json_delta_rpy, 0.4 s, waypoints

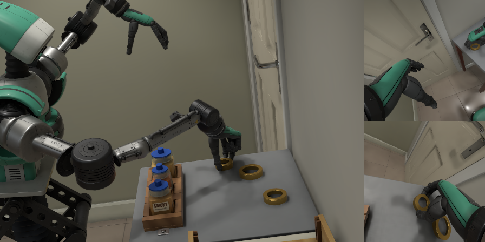R 593 -139 926, 0 0 -100, 54 84 0, 45, tips 15 17 124, 24 78 125, 6 77 125, -10 40 60, -21 39 54. L 424 169 1220, 0 0 -100, -100 0 0, 96, tips 15 12 123, 21 -106 124, 4 -106 125, -13 -107 122, -28 -104 102. Base. Camera 451 -1587 1623, 3 93 -36, 99 -8 -14

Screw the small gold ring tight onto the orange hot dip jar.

{"right": {"position": {"x": -23.6, "y": -18.3, "z": 36.4}, "rotation": {"roll": -0.4, "pitch": 0.1, "yaw": 25.6}, "grip": 0.32, "thumb": {"thumb_x": 1.0, "thumb_y": 17.1, "thumb_z": -3.0}, "index": {"index_x": -0.7, "index_y": -8.9, "index_z": -1.4}, "middle": {"middle_x": -0.2, "middle_y": -9.7, "middle_z": -2.5}, "ring": {"ring_x": 0.0, "ring_y": 1.1, "ring_z": -2.8}, "little": {"little_x": -0.1, "little_y": 1.0, "little_z": -2.3}}, "left": {"position": {"x": 0.0, "y": 0.1, "z": 0.1}}, "base": {"forward": -0.1, "left": -0.5, "turn_left": 0.0}}
